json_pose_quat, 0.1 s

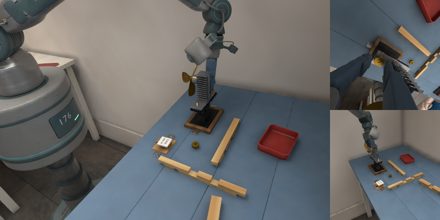R 667 203 934, -7 -23 -97, 0 -97 23, 34. Base. Camera 733 -509 1340, -28 77 -58, 96 25 -12
{"arm": {"position": [0.667, 0.203, 0.934], "rotation": [0.117, 0.993, -0.003, -0.034], "gripper": 0.034}, "base": [0.000, 0.000, 0.000]}

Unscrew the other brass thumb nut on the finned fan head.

{"arm": {"position": [0.665, 0.204, 0.932], "rotation": [0.116, 0.991, -0.059, -0.041]}}
